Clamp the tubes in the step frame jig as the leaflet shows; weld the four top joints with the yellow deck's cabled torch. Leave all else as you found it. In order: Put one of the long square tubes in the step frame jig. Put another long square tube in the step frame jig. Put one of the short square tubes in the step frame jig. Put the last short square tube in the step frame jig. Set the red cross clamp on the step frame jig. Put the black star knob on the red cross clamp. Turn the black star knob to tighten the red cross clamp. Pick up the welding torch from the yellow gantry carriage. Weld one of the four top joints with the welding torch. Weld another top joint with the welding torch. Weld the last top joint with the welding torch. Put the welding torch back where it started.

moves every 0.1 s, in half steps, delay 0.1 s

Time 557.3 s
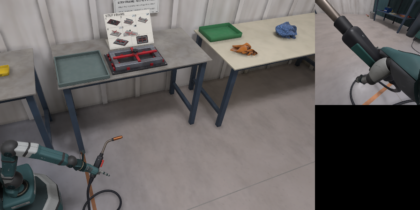C543 R413891496518585549587510451058t520514626i526641600m505533590e302801471

R500474491i501502497e499476498
R500468491e499468498
R500464491i501501498e499466498
R500456491i500499501m500498497e497460499
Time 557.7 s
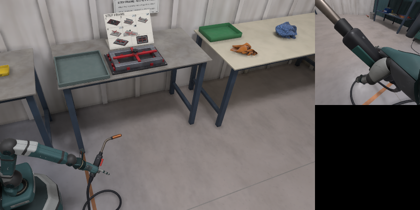C543 R413886496518585549587510451059t520514626i526643598m505533590e302795471

R500448489e495456498
R500444489496502502500e492454497
R500442489e492456497
R500448491e495458498
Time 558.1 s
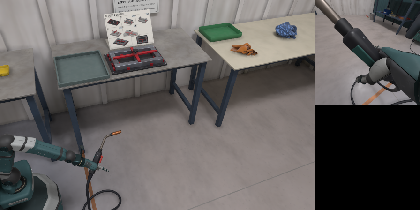C543 R413875496518585549586510451059t520514626i526641599m505533590e301786470

R500452491e497458499
R500456491e499458498
R500454489e497458499
R500454489e497458497
